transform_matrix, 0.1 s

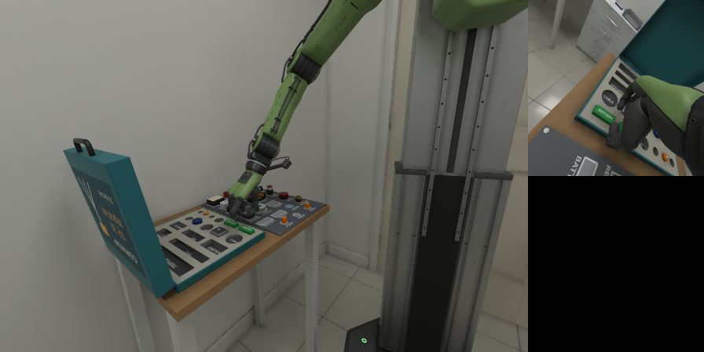R 190 -520 852, -2 -9 -100, 96 -27 0, 16, tips 17 25 106, 17 68 108, 6 44 74, -10 40 66. Base. Camera 735 -181 1159, -86 -43 -27, -43 90 -6
matrix: 0.267 0.964 -0.020 0.190 0.959 -0.268 -0.089 -0.520 -0.091 0.005 -0.996 0.852; gripper: 0.016; thumb: 0.017 0.025 0.106; index: 0.017 0.068 0.108; middle: 0.006 0.044 0.074; ring: -0.010 0.040 0.066
base: 0.000 0.000 0.000

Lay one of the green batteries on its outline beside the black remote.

matrix: 0.267 0.964 -0.018 0.188 0.959 -0.268 -0.089 -0.520 -0.091 0.006 -0.996 0.852; ring: -0.010 0.040 0.067
base: 0.000 0.000 0.033
